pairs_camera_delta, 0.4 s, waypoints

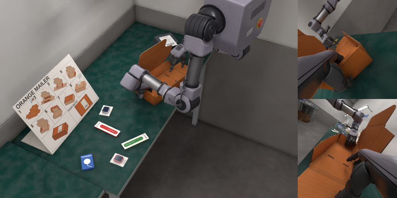R 164 -189 2024, -15 84 53, -74 25 -62, 68, tips 15 -9 123, 26 105 125, 5 43 74, -11 40 66, -27 37 60. L -27 -23 1866, -8 55 83, -72 54 -43, 27, tips 16 -36 121, 23 -79 125, 5 -77 125, -13 -75 122, -33 -72 109. Base. Camera 2112, 0 -70 -71

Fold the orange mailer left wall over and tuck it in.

R: position x=-2 y=+9 z=+4 rotation rx=-1.7 ry=-1.8 rz=+0.9 grip=-2 thumb thumb_x=-5 thumb_y=+1 thumb_z=+0 index index_x=+0 index_y=+0 index_z=+0 middle middle_x=+0 middle_y=+0 middle_z=+0 ring ring_x=+0 ring_y=+0 ring_z=+0 little little_x=+0 little_y=+0 little_z=+0 | L: position x=-5 y=+3 z=+0 rotation rx=+1.0 ry=-1.4 rz=+1.2 grip=-16 thumb thumb_x=+2 thumb_y=-13 thumb_z=-5 index index_x=-1 index_y=+18 index_z=-3 middle middle_x=+0 middle_y=+10 middle_z=-2 ring ring_x=+0 ring_y=+3 ring_z=-1 little little_x=+0 little_y=-1 little_z=+0 | base forward=+0 left=+0 turn_left=+0.0
